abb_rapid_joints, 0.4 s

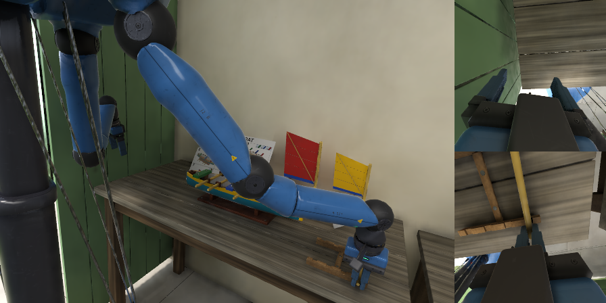R joints 41 33 48 8 -76 -57, 527 -559 24, 17 4 -98, 25 -97 0, 11. L joints 57 0 124 9 -113 -52, 304 501 173, 22 7 -97, 1 -100 -7, 94. Torso joints 764. Base. Camera -177 -715 529, 68 68 -26, 72 -69 7
T_ROB_R: MoveAbsJ [40.7,33.5,48.3,8.5,-76.1,-57.0], vmax, fine, tool0;
T_ROB_R: g_MoveTo 10.8;
T_ROB_L: MoveAbsJ [57.2,-0.2,123.8,9.3,-112.9,-52.4], vmax, fine, tool0;
T_ROB_L: g_MoveTo 94.0;
Set_torso [763.9];
Set_base [0.0,0.0,0.0];

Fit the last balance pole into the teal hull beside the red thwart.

T_ROB_R: MoveAbsJ [39.9,27.8,66.9,8.2,-88.7,-54.4], vmax, fine, tool0;
T_ROB_R: g_MoveTo 0.0;
